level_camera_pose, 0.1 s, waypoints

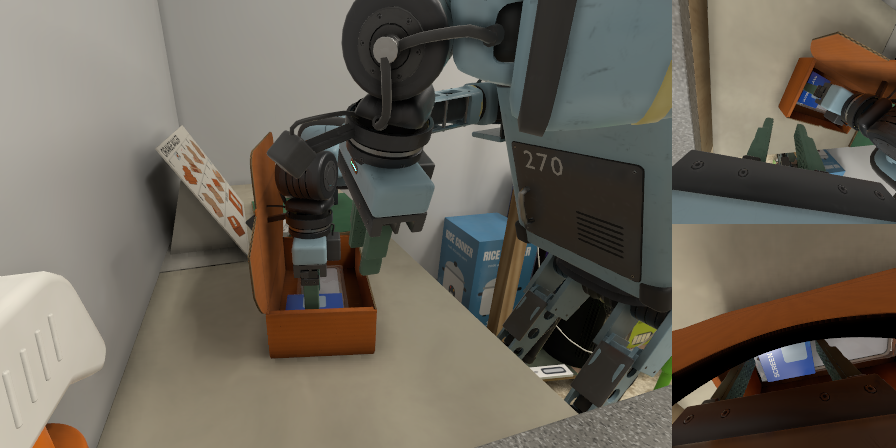R -39 327 479, 1 100 0, -4 0 100, 84. L 30 166 335, -9 94 32, -23 -34 91, 31. Base. Camera 377, 0 38 93, 100 1 0
R490582370501600500496500600084 L507542334491594532477466591031 B500500500

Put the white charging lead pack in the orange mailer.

R491563375501600499496501600084 L507542334491594532476467591031
